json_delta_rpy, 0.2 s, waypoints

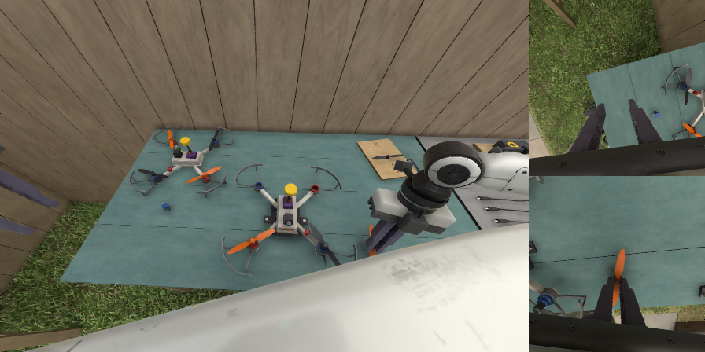R 200 -321 45, -21 12 -97, -51 -86 0, 12. L 379 381 198, 1 0 -100, 92 -38 0, 45. Base. Camera 140 -15 515, 58 -14 -80, -23 -97 0

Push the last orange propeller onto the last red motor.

{"right": {"position": {"x": 0.0, "y": -0.1, "z": -1.0}, "rotation": {"roll": 0.2, "pitch": -0.1, "yaw": -0.1}, "grip": 0.00}, "left": {"position": {"x": 1.1, "y": -1.2, "z": 0.9}, "rotation": {"roll": 0.1, "pitch": 0.1, "yaw": 0.0}}, "base": {"forward": -0.1, "left": 0.0, "turn_left": 0.0}}
